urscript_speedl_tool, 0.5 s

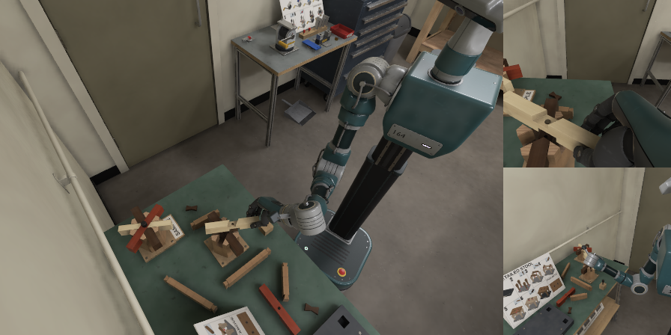R 23 793 400, -51 85 -15, -34 -4 94, 14, tips 15 33 124, 20 62 125, 4 60 125, -13 58 122, -28 58 110. Camera 978, 2 79 61, 100 -3 0

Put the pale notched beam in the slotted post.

speedl(in_tool([0.012, 0.012, 0.056, -0.12, 0.01, 0.16]), a=5)
rq_move(255)
set_thumb([0.000, 0.000, 0.000])
set_index([0.000, 0.000, 0.000])
set_middle([0.000, 0.000, 0.000])
set_ring([0.000, 0.000, 0.000])
set_little([0.000, 0.000, 0.000])
